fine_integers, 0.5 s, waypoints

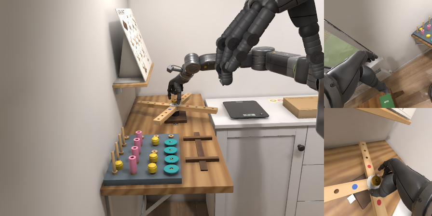R 544 -600 100, 12 5 -99, 54 -84 2, 47, tips 15 5 124, 15 89 126, 6 44 73, -10 40 62, -22 40 57. L 365 328 443, 0 0 -100, -100 0 0, 96, tips 15 12 123, 21 -106 124, 4 -106 125, -13 -107 122, -28 -104 102. Base. Camera 472 685 526, 10 -93 -34, -100 -8 -5
54368,-59959,10006,-29911,-8735,-2007,4666,1508,466,12442,1482,8906,12562,584,4358,7343,-1003,4010,6232,-2193,3965,5739,36525,32827,44293,-22224,22191,26,9600,1503,1197,12309,2112,-10565,12424,402,-10618,12530,-1256,-10691,12154,-2815,-10436,10223,0,0,0

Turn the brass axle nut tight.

54961,-60334,9797,-28667,-12771,-216,4686,1509,446,12442,1486,8934,12561,571,4364,7384,-1003,4003,6562,-2091,3873,5977,36538,32825,44289,-22222,22189,24,9600,1502,1197,12309,2112,-10565,12424,402,-10618,12530,-1257,-10691,12154,-2816,-10436,10223,2,7,1
